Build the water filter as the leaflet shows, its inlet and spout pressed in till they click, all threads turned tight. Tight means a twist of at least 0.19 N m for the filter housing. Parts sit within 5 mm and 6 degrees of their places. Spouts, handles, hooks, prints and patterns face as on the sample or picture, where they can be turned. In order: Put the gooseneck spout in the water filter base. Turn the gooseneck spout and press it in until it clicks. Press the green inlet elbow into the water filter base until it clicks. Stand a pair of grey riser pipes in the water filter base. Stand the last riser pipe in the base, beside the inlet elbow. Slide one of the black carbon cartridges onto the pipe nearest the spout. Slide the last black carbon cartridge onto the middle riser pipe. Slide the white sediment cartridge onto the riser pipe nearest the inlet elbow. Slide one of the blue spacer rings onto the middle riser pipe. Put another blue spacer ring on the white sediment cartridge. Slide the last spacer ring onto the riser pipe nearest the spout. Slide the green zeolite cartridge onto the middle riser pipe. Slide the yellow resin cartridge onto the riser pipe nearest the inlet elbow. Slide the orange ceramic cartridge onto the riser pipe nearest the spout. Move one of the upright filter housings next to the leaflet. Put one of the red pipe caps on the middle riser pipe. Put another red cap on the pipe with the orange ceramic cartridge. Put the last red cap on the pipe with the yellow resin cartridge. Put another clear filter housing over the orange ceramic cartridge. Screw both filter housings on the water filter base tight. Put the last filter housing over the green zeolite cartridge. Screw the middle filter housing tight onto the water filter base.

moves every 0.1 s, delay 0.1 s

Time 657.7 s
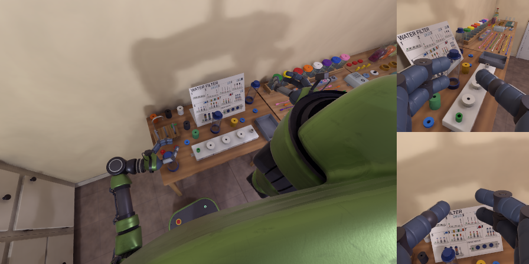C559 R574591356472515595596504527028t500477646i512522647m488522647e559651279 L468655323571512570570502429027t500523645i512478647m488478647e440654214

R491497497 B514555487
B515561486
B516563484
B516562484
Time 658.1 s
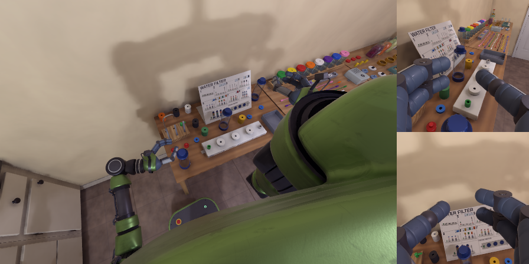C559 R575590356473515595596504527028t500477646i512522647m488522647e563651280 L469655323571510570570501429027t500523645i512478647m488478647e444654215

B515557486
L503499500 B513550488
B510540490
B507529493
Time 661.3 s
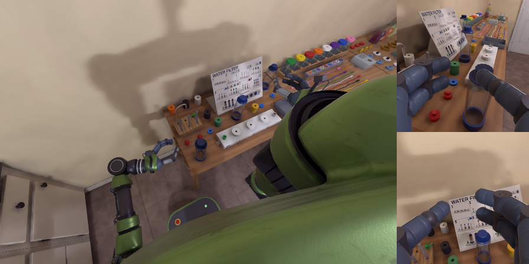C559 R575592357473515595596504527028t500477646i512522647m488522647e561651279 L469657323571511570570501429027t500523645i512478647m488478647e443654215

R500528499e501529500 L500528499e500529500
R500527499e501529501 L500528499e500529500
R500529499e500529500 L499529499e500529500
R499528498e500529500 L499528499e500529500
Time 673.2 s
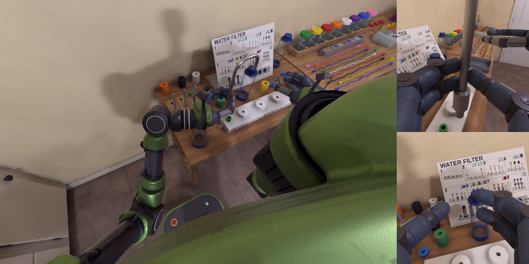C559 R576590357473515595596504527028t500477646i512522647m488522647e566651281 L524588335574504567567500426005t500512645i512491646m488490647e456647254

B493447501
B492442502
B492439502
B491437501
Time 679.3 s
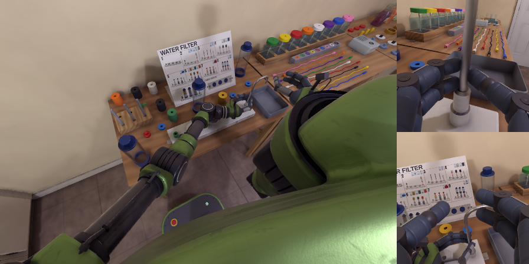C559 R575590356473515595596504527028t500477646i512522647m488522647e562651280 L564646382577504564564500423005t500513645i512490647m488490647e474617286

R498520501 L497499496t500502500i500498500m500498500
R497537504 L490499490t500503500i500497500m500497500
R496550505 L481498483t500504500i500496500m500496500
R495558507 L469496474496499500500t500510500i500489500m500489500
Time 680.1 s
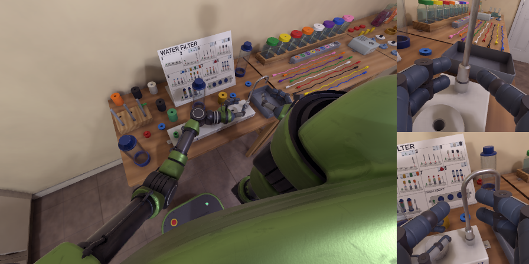C559 R573619361473515595596505527028t500477646i512522647m488522647e544654269 L548644371574514566567493426029t500524645i512478647m488478647e462638267

R493564513 L441491458479489505500
R493554514 L441492459479488506500
R493542515500501499500 L443493460479488506500
R495526512 L444493461479487506500
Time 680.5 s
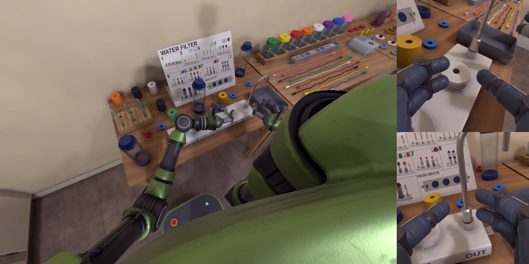C559 R571637366473515595596505526028t500477646i512522647m488522647e539654265 L529642358564534569576482438029t500524645i512477647m488477647e453647252

L445494461478486506500
L446495462479485506500
L447495462479485506500
L448495463480485507500
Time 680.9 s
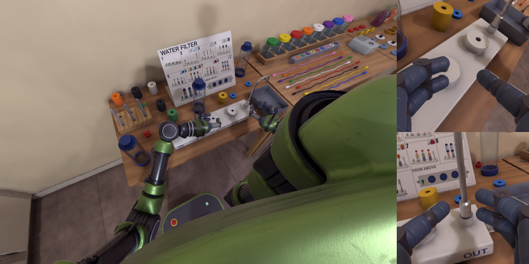C559 R571641368474515595597504526028t500477646i512522647m488522647e538654265 L512641347551554567586476455030t500524645i512477647m488477647e448651241

L448495463480485507500
L449495464480484507500
L450495464480484507500
L452495465480483507500
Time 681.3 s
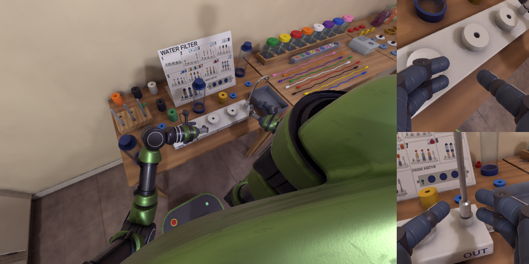C559 R571641368474515595597504526028t500477646i512522647m488522647e538654265 L495640336535571561594475475030t500524645i512477647m488477647e445652235

L454495467481484506500
L461496471484486506500
L469497477488489504500
L480498485492493503500
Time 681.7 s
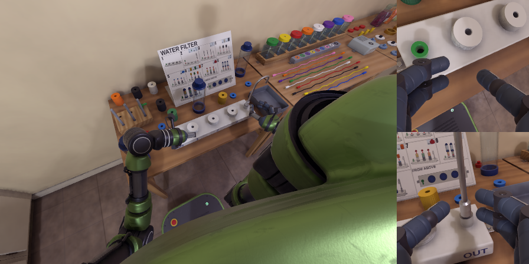C559 R571641368474515595597504526028t500477646i512522647m488522647e539654265 L482640327521583551597478495030t500524645i512477647m488477647e444653234

hold
L495499496498498501500
hold
hold
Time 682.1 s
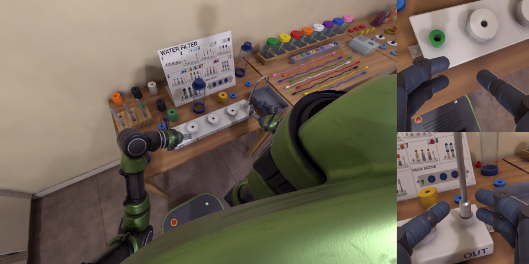C559 R571641368474515595597504526028t500477646i512522647m488522647e539654265 L479639325518585549598480499030t500524645i512477647m488477647e444653234

hold
R497502508
R494506518
R491509528
R490510533
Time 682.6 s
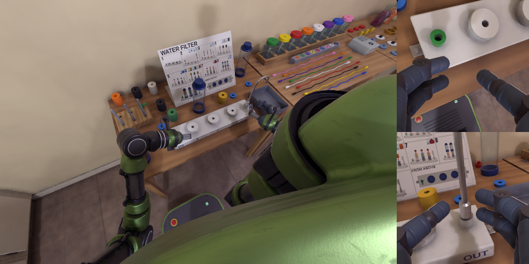C559 R570642371474515595597504526028t500477646i512522647m488522647e540654266 L479639325518586549598480499030t500524645i512477647m488477647e444653234

R490508531
R492505526
R494503516
hold
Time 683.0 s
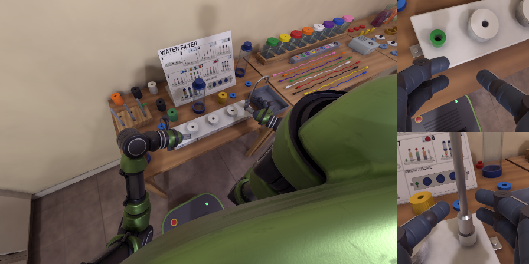C559 R567645381474515595597504526028t500477646i512522647m488522647e543654269 L479639325518585549598480499030t500524645i512477647m488477647e444653234

hold
hold
hold
Rt500505500i500496500m500496500
R500500499i500495500m500495500
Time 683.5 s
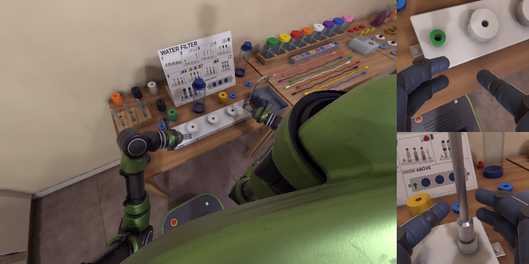C559 R567645382474515595597504526027t500478646i512521647m488521647e543654269 L479639325518585549598480499030t500524645i512477647m488477647e444653234

Rt500506500i500495500m500495500
Rt500506500i500495500m500495500
Rt500506500i500495500m500495500
Rt500506500i500495500m500495500
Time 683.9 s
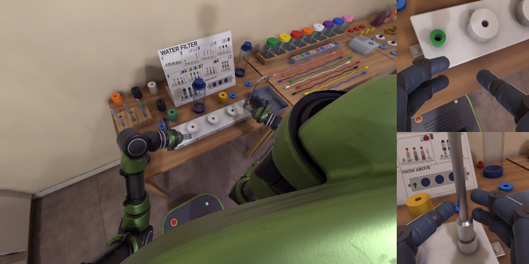C559 R567645382474515595597504526013t500485646i512515647m488515647e543654269 L479639325518585549598480499030t500524645i512477647m488477647e444653234

Rt500506500i500495500m500495500
Rt500506500i500495500m500495500
Rt500502500i500499500m500499500
R500498499t500506497i500496498m500496498
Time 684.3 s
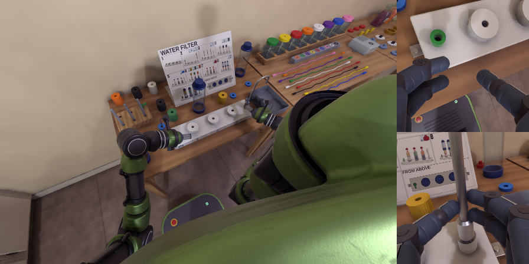C559 R567645382474515595597504526007t500488647i512512647m488512647e543654269 L479639325518585549598480499030t500524645i512477647m488477647e444653234

R500490499t500511494i500492496m500492496
R500481499t500514492i500489495m500489495
R499476500499503499500t500513494m500490496
R498478500497507499500m500489496
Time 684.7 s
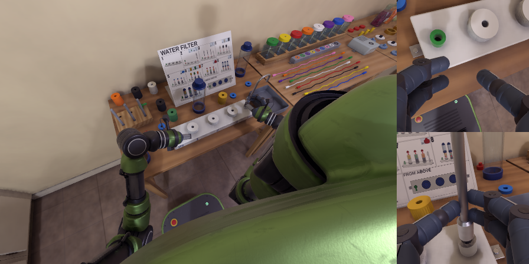C559 R567641382475515595597504525005t500490645i512512647m488512647e544654270 L479639325518586549598480499030t500524645i512477647m488477647e444653234

R497483502495512498500
R496487502493517497500
R496490503492520496500
R496491503492522496500
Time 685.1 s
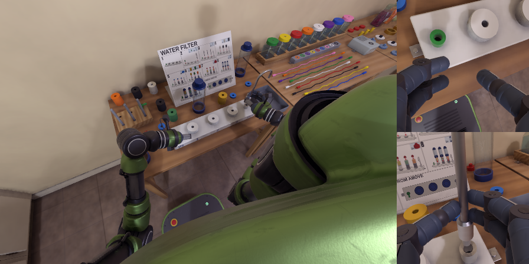C559 R566637384490523597600503510005t500490645i512512647m488512647e541654266 L479639325518585549598480499030t500524645i512477647m488477647e444653234

R496492503492523497500
R496493502493524497500
R497493502493524497500
R497493502494524497500
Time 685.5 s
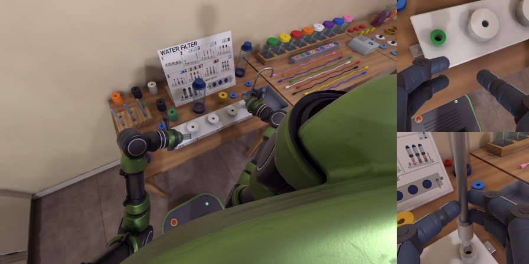C559 R566636385515532594599499484005t500490645i512512647m488512647e538654261 L479639325518585549598480499030t500524645i512477647m488477647e444653234

R497493502495524497500
R496493501497524497500
R496494500498524496500
R497495499500524496500
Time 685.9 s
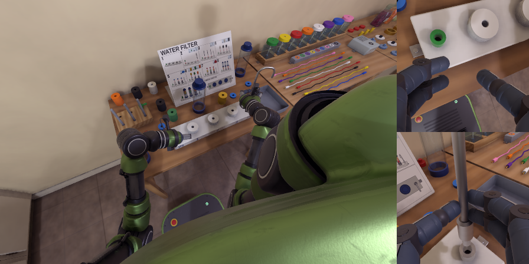C559 R566635386540536585591494459005t500490645i512512647m488512647e539653258 L479639325518585549598480499030t500524645i512477647m488477647e444653234

R497495499501525496500
R497496498502525496500
R497497498504525496500
R497498498505524496500
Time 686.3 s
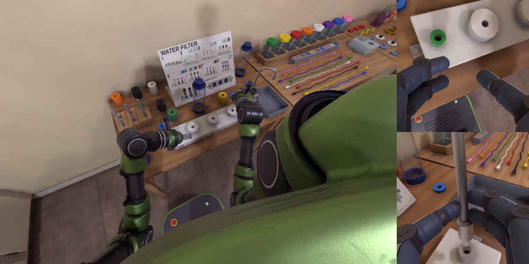C559 R566634385562533571577491436005t500490645i512512647m488512647e541653258 L479639325518585549598480499030t500524645i512477647m488477647e444653234

R497499497506524496500
R497500497507524495500
R497501497507524495500
R497501497508523495500
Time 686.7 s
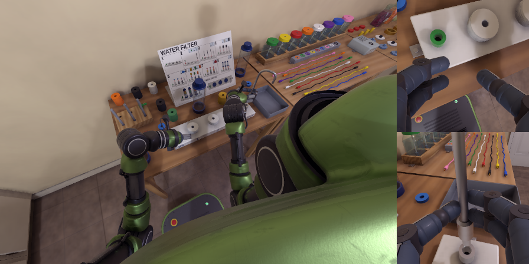C559 R565634385580525554557493419005t500490645i512512647m488512647e542654262 L479639325518585549598480499030t500524645i512477647m488477647e444653234

R497502496509522495500
R498502496509520495500
R498502496508517495500
R498501497506512496500
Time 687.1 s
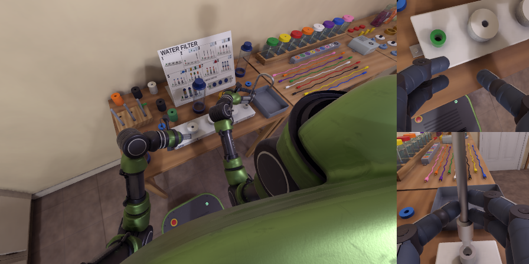C559 R565635383591517537538498407005t500490645i512512647m488512647e541654268 L479639325518585549598480499030t500524645i512477647m488477647e444653234

R499500498504508498500
hold
hold
hold
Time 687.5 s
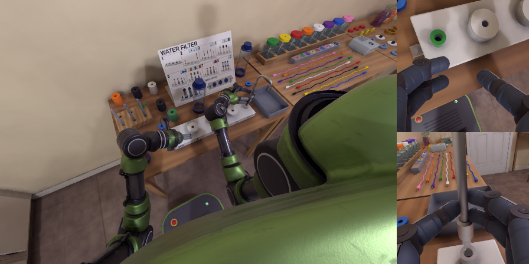C559 R565635383594514531531500405005t500490645i512512647m488512647e541654270 L479639324518585549598480499030t500524645i512477647m488477647e444653234

hold
R499504499500502499500
R499509500500505499500t500511495i500488495m500489495
R499514500500507498500
R499515500500508498500
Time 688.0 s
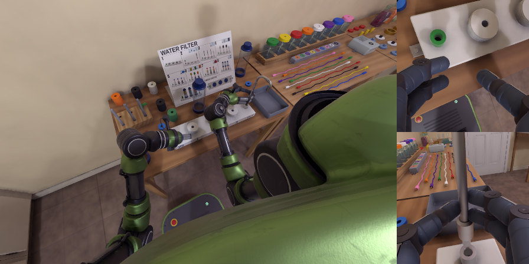C559 R564637383595513528528500404005t500490645i512512647m488511646e540654272 L479639325518585549598480499030t500524645i512477647m488477647e444653234

R499515500500507499500
R499513499
R500512499500502500500
R500510498
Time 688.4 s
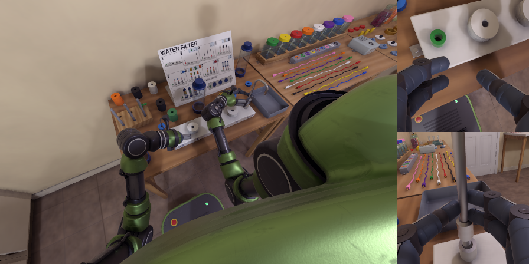C559 R564642383597512522522500402005t500490645i512512646m488511646e539654273 L479639324518585549598480499030t500524645i512477647m488477647e444653233

R500507499
hold
hold
hold
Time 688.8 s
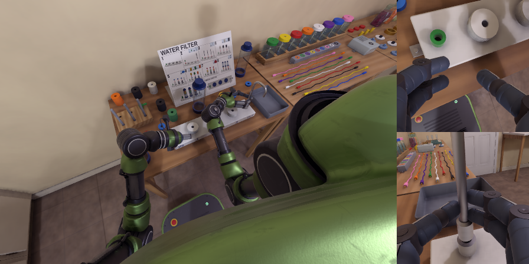C559 R564644383597512521522500402005t500490645i512511646m488511646e539654273 L479639324518585549598480499030t500524645i512477647m488477647e444653234

hold
R500503499500501501500t500519491i500483492m500483492
R501506499t500529483i500475487m500475487
R501509499500501501500t500529482i500474486
R501510499500501501500t500529482
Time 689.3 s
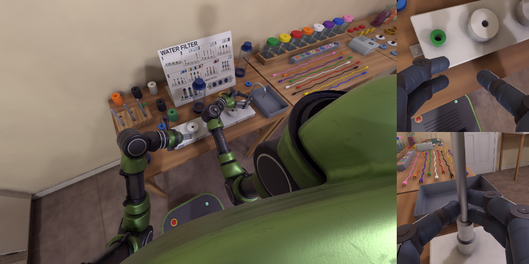C559 R564646383597513521521500402003t500491645i512511646m488511646e539654273 L479639324518585549598480499030t500524645i512477647m488477647e444653234

R500511499m500474486
R500513499t500528483
hold
Rt500530480i500475487m500476487 L501500501
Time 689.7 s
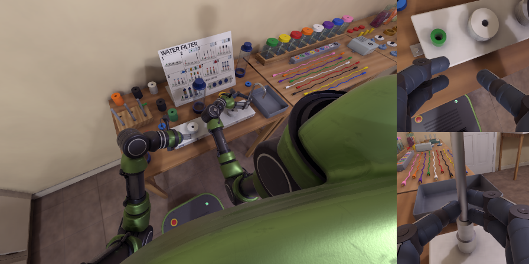C559 R565646384597512520520500402003t500490645i512511646m488511646e539654275 L479640325518585549598480499030t500524645i512477647m488477647e444653234

R499512498
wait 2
R499508498
R499504498
R499500498
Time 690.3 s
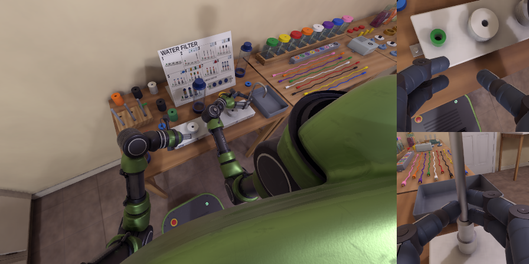C559 R565646384597513520520500402003t500491644i512511646m488511646e539654275 L479639325518585549598480499030t500524645i512477647m488477647e444653234

R499497498
hold
hold
hold
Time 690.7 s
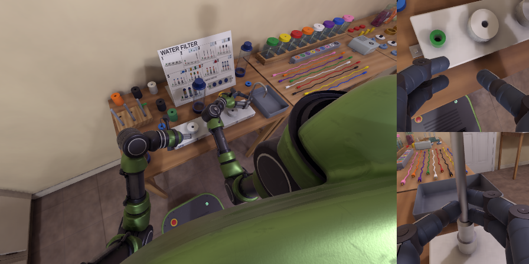C559 R565646383597514520520499402003t500491644i512511646m488511646e539654274 L479639325518586549598480499030t500524645i512477647m488477647e444653234

hold
R498498498t500523487i500481491m500481491
R497498498t500508497i500493498m500493498
R497498497t500499500i500501500m500501500
R495498497t500498500i500502500m500502500
R487498496t500498499i500503499m500503499
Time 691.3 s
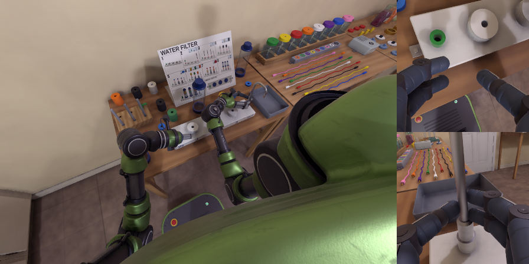C559 R564646383597514520520499402008t500488645i512513647m488513647e539654274 L479639325518585549598480499030t500524645i512477647m488477647e444653234

R479498494499500500500t500497499i500504499m500504499
R477497491495499501500t500490500i500509500m500508500
R480496488490499502500m500508501
R486494486484498503500
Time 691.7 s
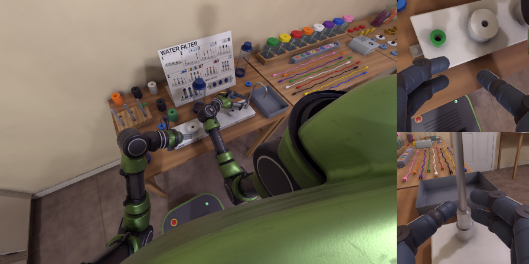C559 R558645381597515520521496402022t500480645i512520646m488519646e539654274 L479639325518585549598480499030t500524645i512477647m488477647e444653234

R490493485480496503500
R492492487479493503500
R491492489479490503500
R490492491479488503500
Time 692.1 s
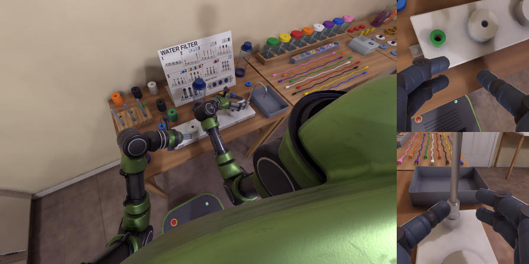C559 R555643377595523522527476407027t500478645i512522647m488522647e539654274 L479639325518585549598480499030t500524645i512477647m488477647e444653234

R488492493480486502500
R487492494481484501500t500499501
R485493494483483501500
R484492495484482501500
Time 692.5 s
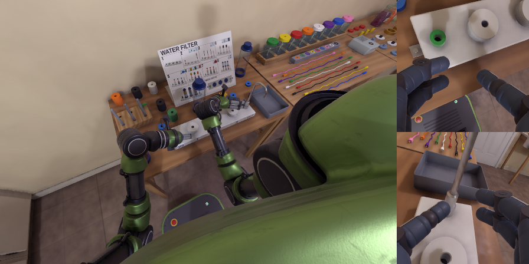C559 R551641376590531531542458420028t500477646i512522647m488522647e539654273 L479639325518585549598480499030t500524645i512477647m488477647e444653234

R483492495486482501500
R484492496488483500500
R486493497490485500500
R489495498493488500500
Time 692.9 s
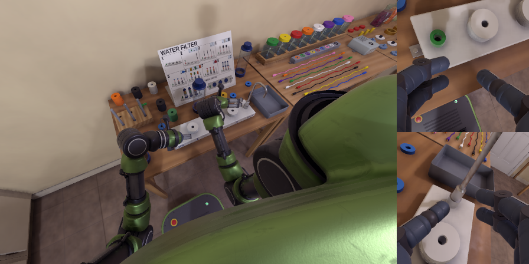C559 R546639375583536542556448436028t500477646i512522647m488522647e539654272 L479639325518585549598480499030t500524645i512477647m488477647e444653234

R493496499495492500500
R496497499
hold
hold
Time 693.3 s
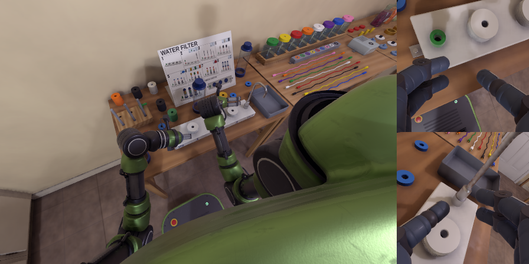C559 R544639375580538547560445442028t500477646i512522647m488522647e539654273 L479639325518585549598480499030t500524645i512477647m488477647e444653234

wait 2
R500496499e500496499 L500496499e500496500
R500490499e500490499 L500490499e500490500
R500481499e500482499 L500481499e500482500
R500473498e500476501 L500473499e500475502
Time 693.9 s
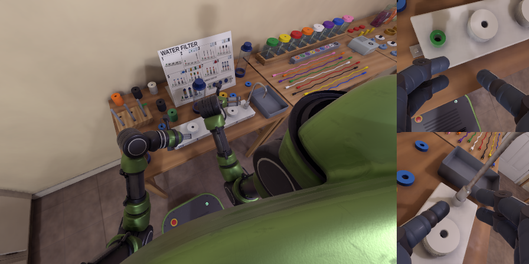C559 R544638375580539547560445442028t500477646i512522647m488522647e539653273 L479639325518585549598480499030t500524645i512477647m488477647e444652234

R500465498e499472503 L500466499e500472505
R500466499e499471503 L500466499e500471504
R500466499e499471503 L500467499e500471503
R500469499e500471501 L500469499e500471501
